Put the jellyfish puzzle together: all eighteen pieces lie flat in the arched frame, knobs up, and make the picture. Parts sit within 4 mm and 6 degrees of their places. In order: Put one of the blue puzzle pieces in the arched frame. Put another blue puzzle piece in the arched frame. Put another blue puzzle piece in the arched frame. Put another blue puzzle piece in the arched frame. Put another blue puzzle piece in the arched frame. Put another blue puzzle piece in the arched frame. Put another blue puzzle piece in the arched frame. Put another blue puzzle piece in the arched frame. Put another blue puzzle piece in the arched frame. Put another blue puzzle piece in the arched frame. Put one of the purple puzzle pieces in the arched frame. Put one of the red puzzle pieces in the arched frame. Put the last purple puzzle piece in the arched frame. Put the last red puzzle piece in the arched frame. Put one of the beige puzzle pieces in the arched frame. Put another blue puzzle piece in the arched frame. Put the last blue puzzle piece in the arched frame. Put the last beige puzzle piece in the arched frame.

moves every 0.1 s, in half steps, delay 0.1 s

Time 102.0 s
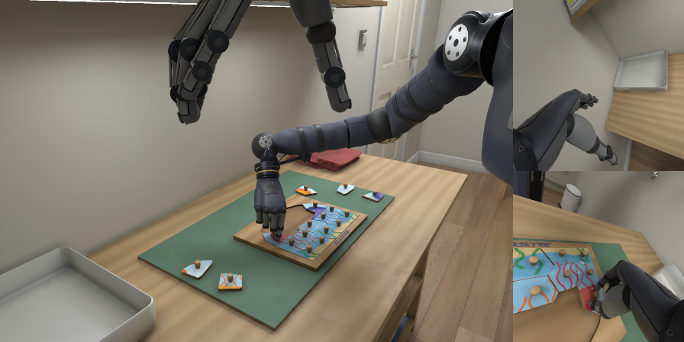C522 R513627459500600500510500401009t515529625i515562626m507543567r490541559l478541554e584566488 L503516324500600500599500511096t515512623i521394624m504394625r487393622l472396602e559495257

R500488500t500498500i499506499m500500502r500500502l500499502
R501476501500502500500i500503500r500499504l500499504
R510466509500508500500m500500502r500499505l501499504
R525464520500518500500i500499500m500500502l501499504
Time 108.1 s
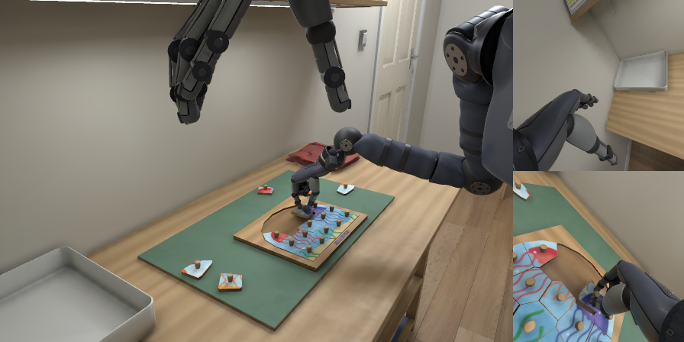C522 R534624490500600500408500540001t515535625i516558626m507544567r491541560l479540554e630586453 L503516324500600500599500511096t515512623i521394624m504394625r487393622l472396602e559495257

hold
R501500501
hold
R500502500500498500500
R500504500500496500500
R500508500
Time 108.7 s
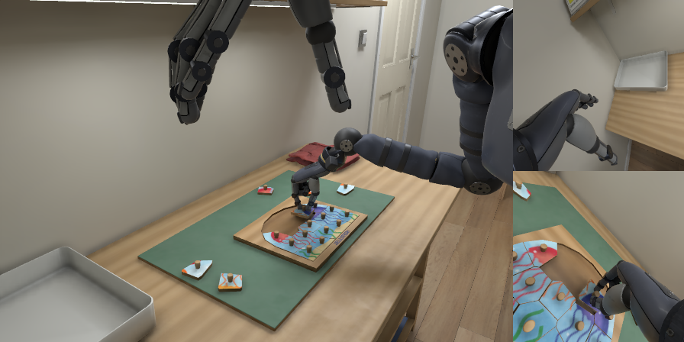C522 R534625490500600500408500538001t515535625i516558626m507544567r491541560l479540554e631586454 L503516324500600500599500511096t515512623i521394624m504394625r487393622l472396602e559495257

R501512499
R504512498
R507510498t500506498i501495498
R506506500t500502500i500498500
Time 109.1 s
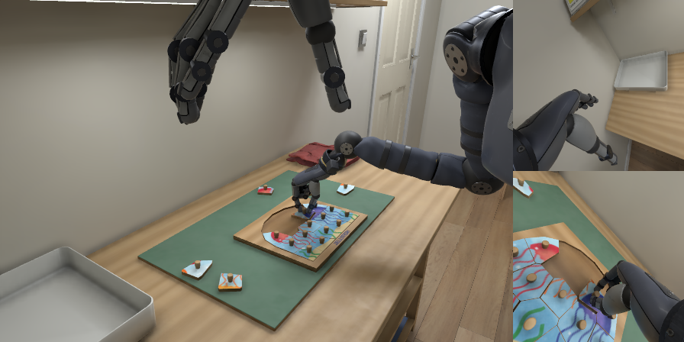C522 R535627490500600500407500538002t515535625i516558626m507544567r491541560l479540554e632586453 L503516324500600500599500511096t515512623i521394624m504394625r487393622l472396602e559495257

R500504500t500499500i500501500
Rt500498500i500502500
Rt500497500i499503500
R500500500t500496500i499505500
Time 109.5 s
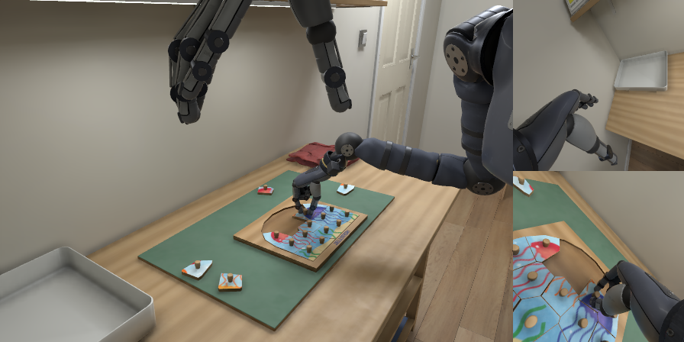C522 R535627490500600500407500538005t515532625i516560626m507544567r491541560l479540554e632586453 L503516324500600500599500511096t515512623i521394624m504394625r487393622l472396602e559495257

Rt500495500i499506500m500500502r500500502l500500502
Rt500498499i499505499l500500503
Ri500502499m500500502
R500498500t500499500i500502500m500500502r500500502
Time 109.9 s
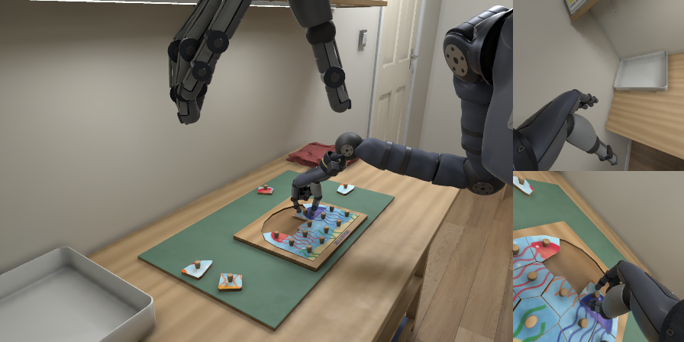C522 R535627490500600500407500538011t515529624i515565625m507544569r491541562l479540557e632586453 L503516324500600500599500511096t515512623i521394624m504394625r487393622l472396602e559495257

R500488500t500498500m500500502l500500502
R499474501m500500502r499500502
R495466512500498500500m500500502r499500502
R487464523m500500502r500500502l500499501
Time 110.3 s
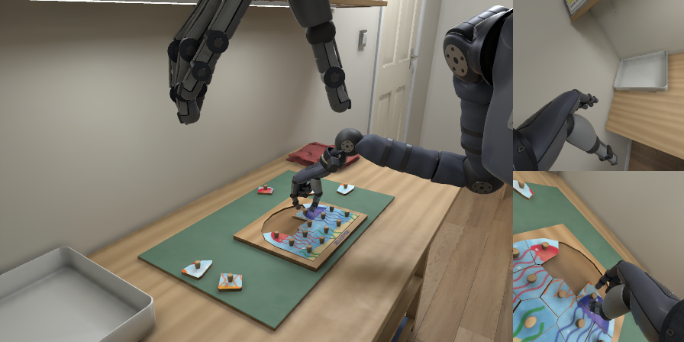C522 R535623491500600500407500537013t515527624i515567626m507544571r490541564l478540558e631585455 L503516324500600500599500511096t515512623i521394624m504394625r487393622l472396602e559495257

R474474544500496500500m499500502r500500502
R463488564500492500500m499500502
R451496583500490500500
R445498596500490500500
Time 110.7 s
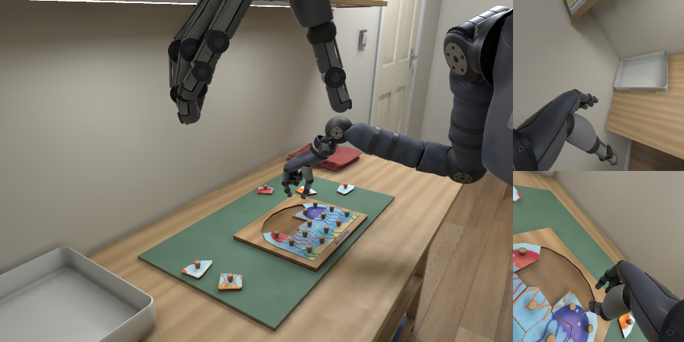C522 R527619504500600500405500533013t515527624i515567626m506544573r490541566l478539559e622583467 L503516324500600500599500511096t515512623i521394624m504394625r487393622l472396602e559495257

R441498600500488500500m500500501
R442500599500488500500e422470559
R449500589501490501500
R455500576501492501500
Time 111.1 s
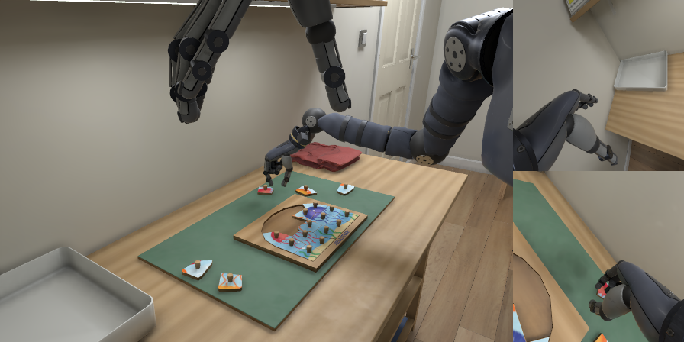C522 R514619525500600499403500524013t515527624i515567626m506544574r490541566l478539559e606576481 L503516324500600500599500511096t515512623i521394624m504394625r487393622l472396602e559494257

R466510558503494500500
R476518541501496501500
R487520523
R493516513
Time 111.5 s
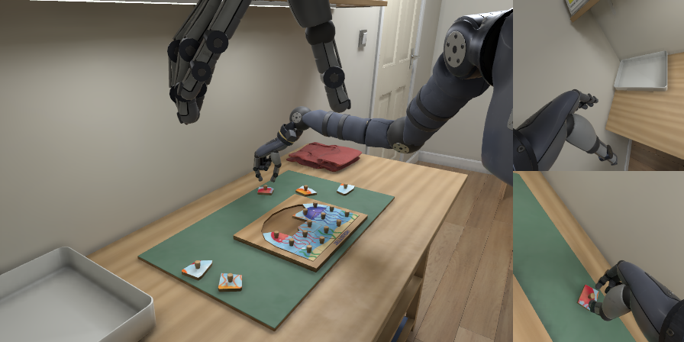C522 R508622535500600499402500521013t515527624i515567626m506544574r490541566l478539559e596572485 L503516324500600500599500511096t515512623i521394624m504394625r487393622l472396602e559494257

R497512503
R500506500
hold
R500502500
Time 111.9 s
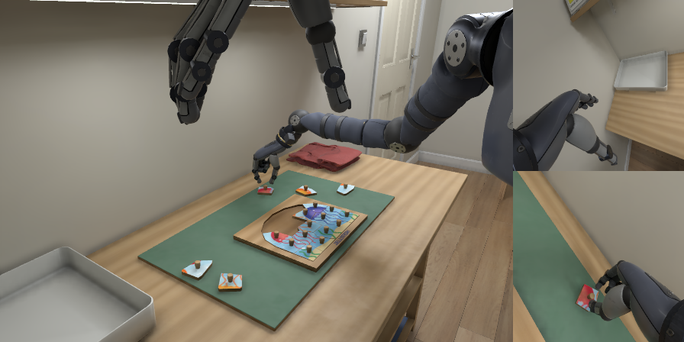C522 R508624535500600500402500521013t515527624i515567626m506544574r490541566l478539559e595572485 L503516324500600500599500511096t515512623i521394624m504394625r487393622l472396602e559494257

hold
hold
R501510499i500499500
R501522499t500501500i500498500
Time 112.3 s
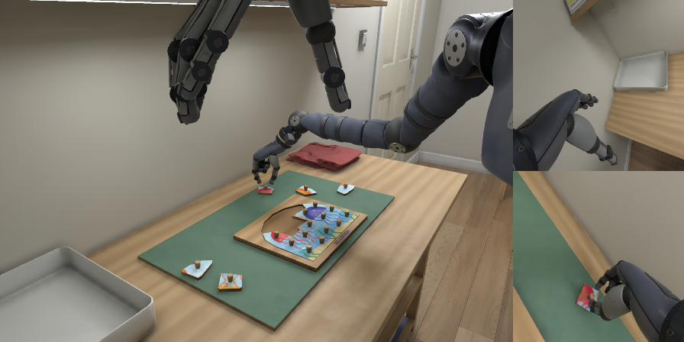C522 R508625535500600500402500521013t515527624i515567626m506544574r490541566l478539559e595572485 L503516324500600500599500511096t515512623i521394624m504394625r487393622l472396602e559494257

R500522500t501505499i501493498m500500499r500500499l501500499
R500514500t500504500i500495500m500500501r500499500l501500500
R500508500t500504500i500495500
R500504500m500500501r500500501l500500501
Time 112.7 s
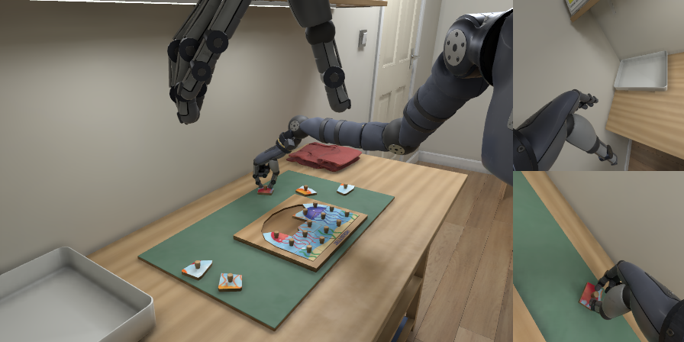C522 R508629535500600500402500521006t515531624i516561626m506544574r490540566l479539559e594573484 L503516324500600500599500511096t515512623i521394624m504394625r487393622l472396602e559494257

Rt500503500i500495500
R500500500t500504500i501495500
Rt500504500i501494500
Rt500502499i500496498m500500499
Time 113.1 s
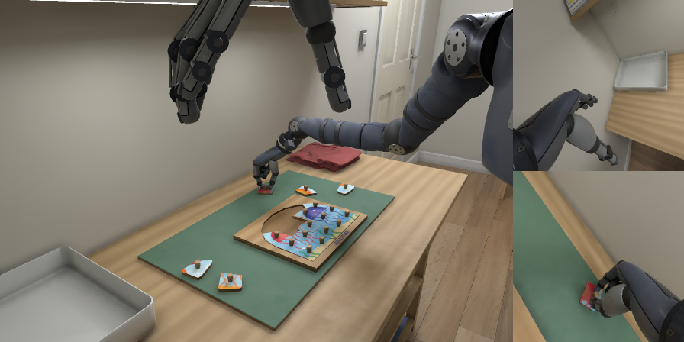C522 R508629535500600500402500521003t515533625i516558626m506544575r490540566l478539560e594573484 L503516324500600500599500511096t515512623i521394624m504394625r487393622l472396602e559494257

R500498500t501505498i501494497m500500497r500500497l501500498
R500488500
R500474497t501508498i501494498m500500497r500500497l501500497
R504466487i501494499m500500497r500500497l500500497
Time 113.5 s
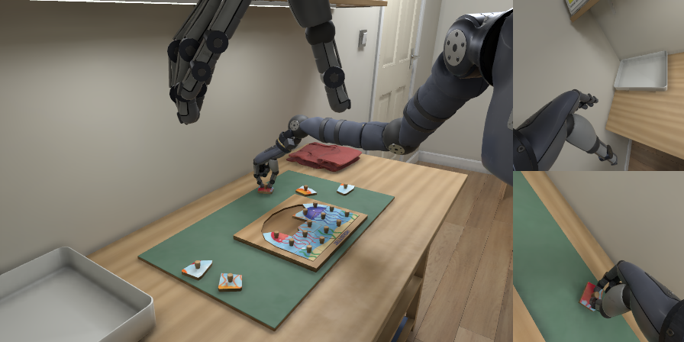C522 R508626535500600500402500521002t515533624i516557625m506544572r490540563l479539557e595572485 L503516324500600500599500511096t515512623i521394624m504394625r487393622l472396602e559494257

R507464471500504500500
R510466447500510500500m500500497r500500497l500501498
R514472426500512500500
R519480406499516499500i501492498m500500497r500501498l500501499
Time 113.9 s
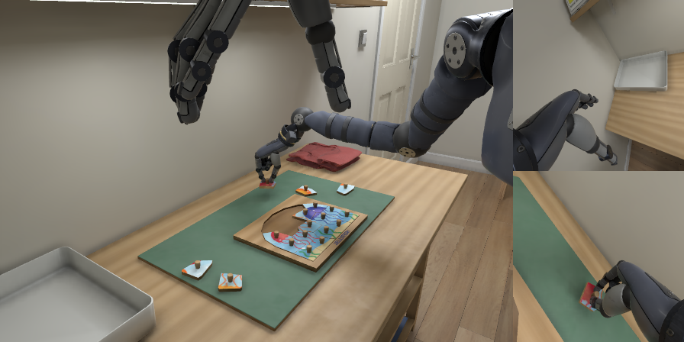C522 R510619524500600500404500527002t515534624i516557626m506544568r490540560l479540555e603576481 L503516324500600500599500511096t515512623i521394624m504394625r487393622l472396602e559494257

R521486392499518499500
R522494384500520500500
R522498382500520500500e531544425
R522500382499520499500
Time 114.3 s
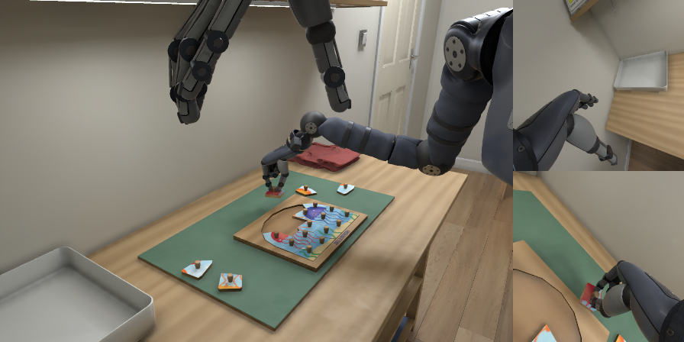C522 R515617500500600500409499541002t515534624i516557626m506544567r490541559l478540554e612585468 L503516324500600500599500511096t515512623i521394624m504394625r487393622l472396602e559494257

R521502386499518499500
R518508397499516499500
R517516410499516499500
R514522431500512500500e518512457
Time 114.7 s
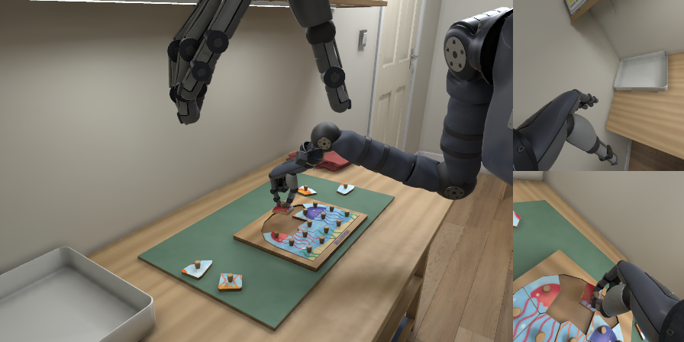C522 R520619477500600500415500553002t515534624i516557626m506544567r490541559l478540554e617591451 L503516324500600500599500511096t515512623i521394624m504394625r487393622l472396602e559494257

R509524451500508500500e519500488
R504522471e511498497
R502518486
R503512494499500499500
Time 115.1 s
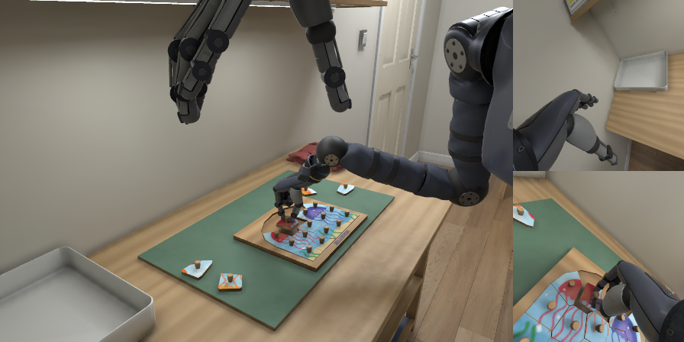C522 R521623470500600500417500556002t515534624i516557626m506544567r490541559l478540554e620591448 L503516324500600500599500511096t515512623i521394624m504394625r487393622l472396602e559494257

R501506499
hold
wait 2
R500500500
R500500500501500501500
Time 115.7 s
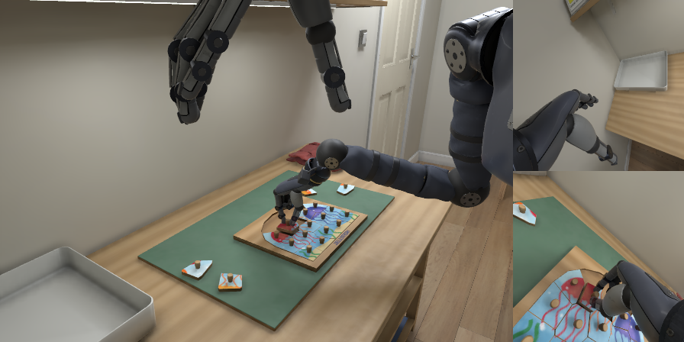C522 R521624470500600500417500556002t515534624i516557626m506544567r490541559l478540554e620591448 L503516324500600500599500511096t515512623i521394624m504394625r487393622l472396602e559495257

R501502501505500507500e517492511
R501502501508498512500e531486520
R503504500505498510500
R501506499502500504500
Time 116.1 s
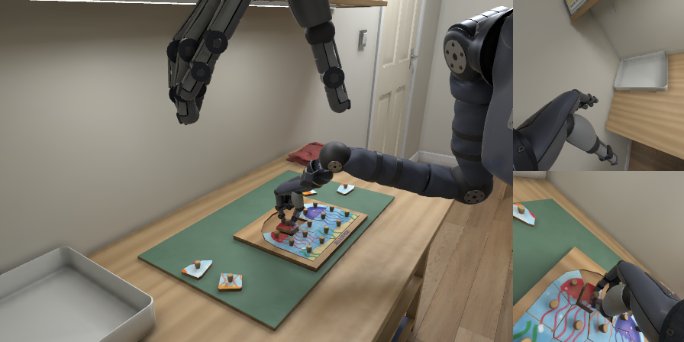C522 R521624470494600503417494556002t515534624i516557626m506544567r490541559l478540554e624590450 L503516324500600500599500511096t515512623i521394624m504394625r487393622l472396602e559495257

R500508500
R499510499
R500510497
R503508494t501505499i501495498
